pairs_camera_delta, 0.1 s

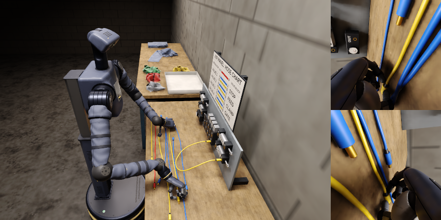R 72 497 1053, 3 98 -17, 100 -2 4, 7, tips 17 30 106, 18 62 107, 6 43 74, -10 40 66, -21 39 60. L 30 141 1603, -6 25 97, -100 3 -7, 6, tips 16 -32 106, 18 -63 108, 6 -43 74, -10 -40 66, -21 -39 59. Base. Camera 989, 1 -84 -54

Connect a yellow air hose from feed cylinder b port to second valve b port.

R: position x=+0 y=+3 z=+1 rotation rx=+0.0 ry=-0.3 rz=+0.4 grip=-3 thumb thumb_x=+1 thumb_y=+4 thumb_z=+0 index index_x=+0 index_y=-4 index_z=+1 middle middle_x=+0 middle_y=+0 middle_z=+0 ring ring_x=+0 ring_y=+0 ring_z=+0 little little_x=+0 little_y=+0 little_z=+1 | L: position x=+0 y=+1 z=+2 rotation rx=+0.1 ry=+0.0 rz=+0.1 grip=-4 thumb thumb_x=+1 thumb_y=-4 thumb_z=+0 index index_x=+0 index_y=+5 index_z=+0 middle middle_x=+0 middle_y=+0 middle_z=+0 ring ring_x=+0 ring_y=+0 ring_z=+0 little little_x=+0 little_y=+0 little_z=+1
